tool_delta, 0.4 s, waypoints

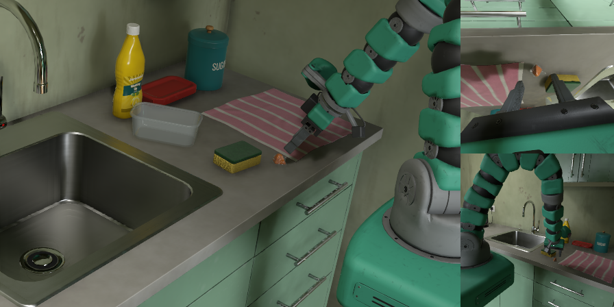R 242 736 1535, -46 87 19, -38 1 -93, 55. Camera 797, 6 45 89, 99 -13 0

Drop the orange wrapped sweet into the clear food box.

R499500550500500500500
